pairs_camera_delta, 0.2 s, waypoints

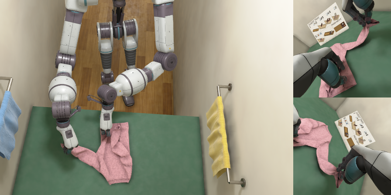R -423 270 1471, -38 56 74, 49 79 -35, 0, tips 21 43 152, 35 56 153, 6 57 153. L -244 185 1620, -11 46 88, -13 -88 45, 22, tips 21 -37 153, 30 -79 155, 6 -79 155. Base. Camera 2385, 11 -45 -88

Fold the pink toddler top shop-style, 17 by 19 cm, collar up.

R: position x=+20 y=+4 z=-19 rotation rx=+1.1 ry=+1.4 rz=-0.6 thumb thumb_x=+3 thumb_y=+22 thumb_z=-7 index index_x=-7 index_y=-12 index_z=-6 middle middle_x=+0 middle_y=-5 middle_z=-3 | L: position x=+6 y=-7 z=-16 rotation rx=-0.1 ry=-0.2 rz=+0.7 grip=+6 thumb thumb_x=+0 thumb_y=+4 thumb_z=+1 index index_x=+0 index_y=-4 index_z=+0 middle middle_x=+0 middle_y=-5 middle_z=+0
